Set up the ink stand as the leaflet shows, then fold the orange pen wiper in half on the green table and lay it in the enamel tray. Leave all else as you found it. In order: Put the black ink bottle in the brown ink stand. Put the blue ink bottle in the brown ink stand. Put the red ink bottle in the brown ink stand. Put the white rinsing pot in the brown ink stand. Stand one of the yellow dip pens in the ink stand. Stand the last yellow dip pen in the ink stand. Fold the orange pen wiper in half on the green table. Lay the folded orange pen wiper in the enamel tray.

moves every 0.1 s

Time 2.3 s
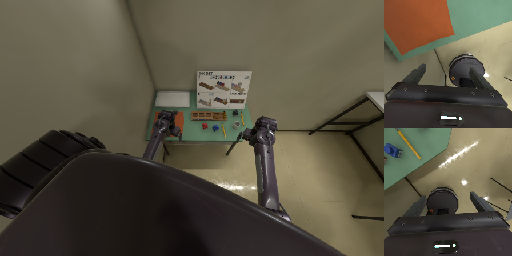C559 R583676328500600500591500459110e563624239 L471691348500600500591500459110e454629259

R500499499 L500499499500500500495
R502500496 L501499496
R506501493501500500494 L501499491500501500482
R512503485503500500500 L502500482501502501500
R518505477504500500493 L504500473501504502469
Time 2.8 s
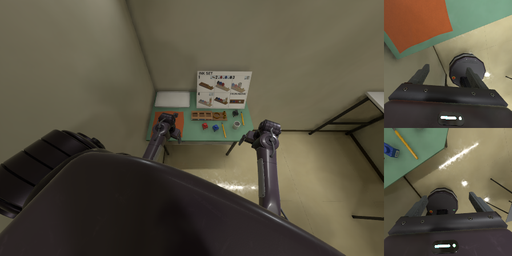C559 R587677323500600503591501459098e563626235 L472692342499600500590501457085e453628255

R525506469504500500500 L505500463501505502500
R531508464505500500493 L506501454501506501472
R533509461504499500500 L507501450500507501500
R534510460503499500492 L508501449499507500480
R534510460502500500500 L507502454499506498500
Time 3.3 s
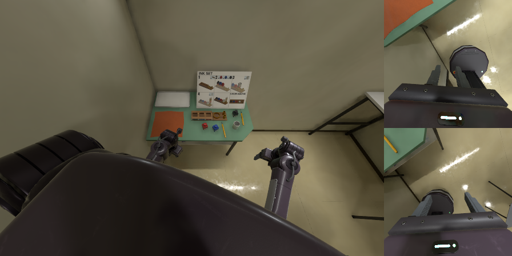C559 R605682304499599510591505460082e557628223 L476692318498600501584503446037e441623238

R534510459501500499493 L506501463499505498495
R534510459500500499500 L505501472499504498500
R534510459498500500493 L503501482
R534509459496500500500 L501500490499501499500
R534509459495500500496
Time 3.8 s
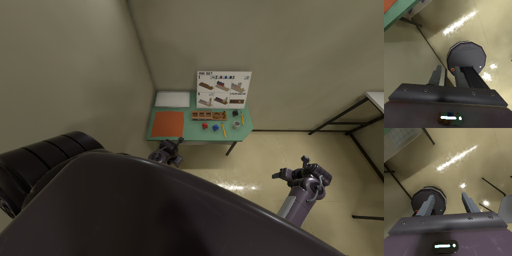C559 R624688282499600507592503460064e554629220 L478693307500600500581500442032e437618229

R531509461495500500500
R526507467495500499500
R518504475496500499500
R511502484
R505501492499500500500
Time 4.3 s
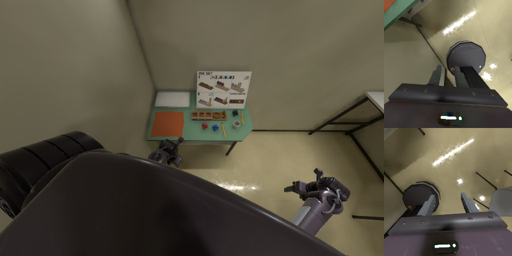C559 R635691268500600501592501460064e559629218 L478692307500600500581500442032e437618229

R501499497499500500503
hold
R499499500
hold
R499500499500500499503
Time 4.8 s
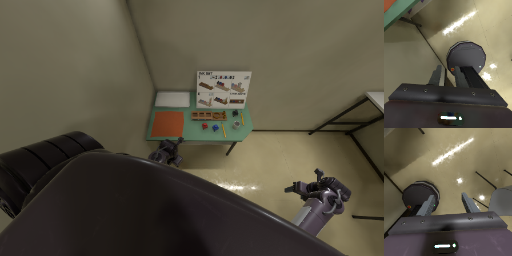C559 R635691268500600500592500460067e560629218 L478692307500600500581500442032e437618228

R499499499500500499495
hold
hold
R499500500500500500505
hold
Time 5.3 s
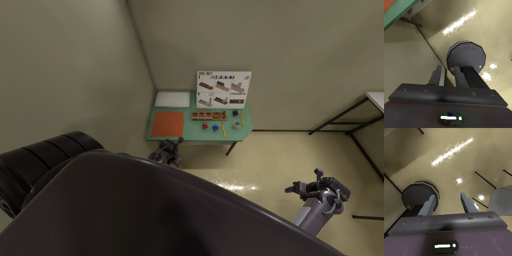C559 R635691268500600500592500460062e560629218 L478693307500600500581500442032e437618228

hold
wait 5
B505500505
B512500513
R500500501 B520500521
L500501502 B527501528
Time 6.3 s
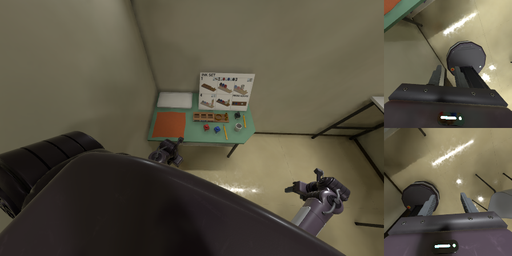C558 R636691269500600500592500460062e561629220 L478692308500600500581500442032e438618230

B534501536
B540501543
L499500501 B545502547
R499499500 B549502551
B552502555
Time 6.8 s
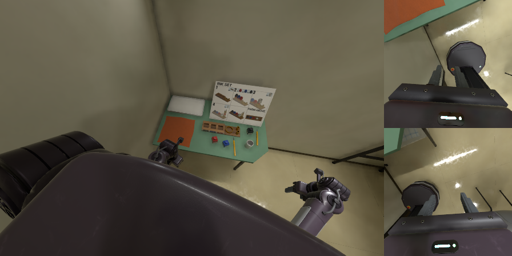C559 R635692268500600500592500460062e560629218 L478692307500600500581500442032e437618229

B554503558
B555503558
B555503558
B553503556
B550502553
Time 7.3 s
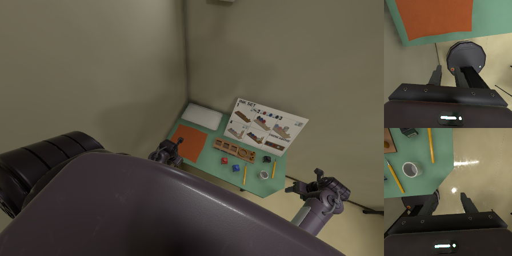C559 R635692267500600499592500460062e559629217 L477693307500600500581500442032e437618228

B547502550
B542502545
B537501539
B530501533
B523501525
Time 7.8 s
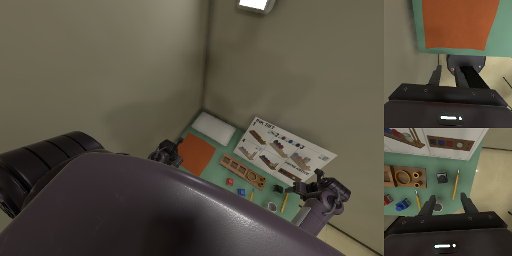C559 R635691267500600499592500460062e559629216 L477693306500600499581500442032e436618227

B516500517
B509499509
hold
hold
hold
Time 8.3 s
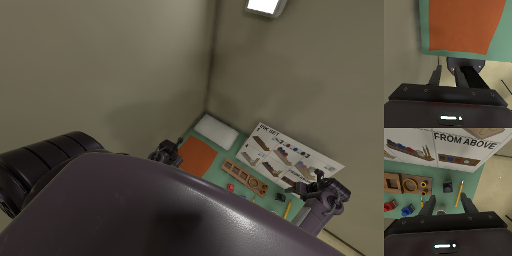C559 R635691267500600500592500460062e560629217 L477692306500600500581500442032e437618228

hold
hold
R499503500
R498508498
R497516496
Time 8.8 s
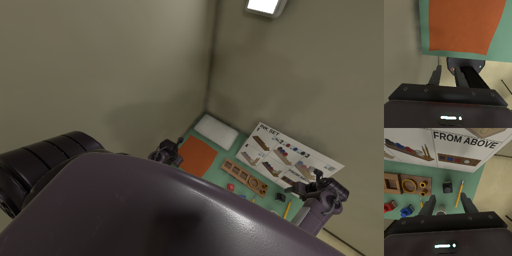C559 R635693267500600500592500460062e560629217 L478693307500600500581500442032e437618228

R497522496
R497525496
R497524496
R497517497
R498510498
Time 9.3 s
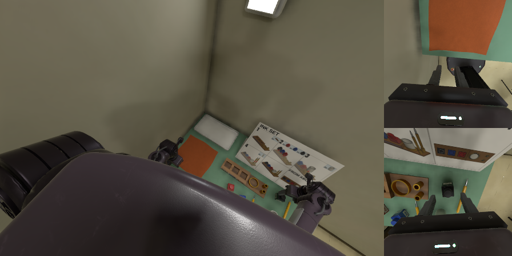C559 R634706266500600500592500460062e561629217 L478692307500600500581500442032e437618228

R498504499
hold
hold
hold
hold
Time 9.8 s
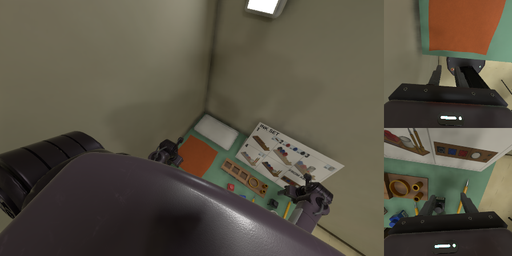C559 R634707266500600500592500460062e561629217 L478692307500600500581500442032e437618228

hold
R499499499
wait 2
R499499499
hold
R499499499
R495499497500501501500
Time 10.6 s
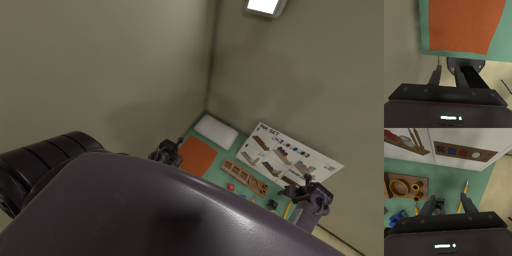C559 R634707265500600500592500460062e561629217 L478692307500600500581500442032e437618228

R490499494499503501500
R482499489498507501500
R476499485499509501500
R474500484500510500500
R476500486501510499500
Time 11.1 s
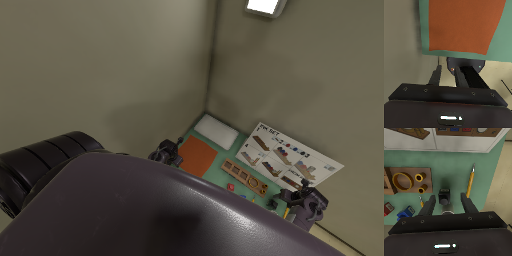C559 R624707259498600498586500448062e551628212 L478692307500600500581500442032e437618228

R483499490502507499500
R490499494501504499500
R496500497
R499500499500501500500
hold
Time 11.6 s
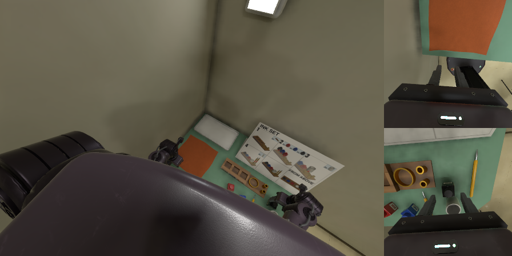C559 R619707256500600500581500442062e546628210 L478693307500600500581500442032e437618229

hold
R500503499
R500508499
R500515499
R500520500
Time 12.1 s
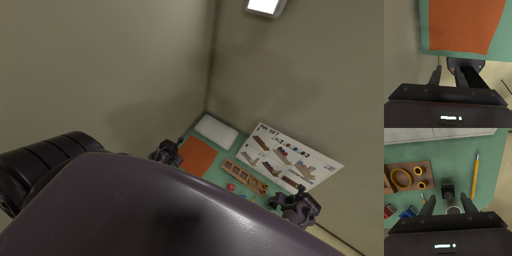C559 R619711256500600500581500442062e547628210 L478692307500600500581500442032e437618229

R500519499
R500516499501500499463
R500512499
R499508499
hold
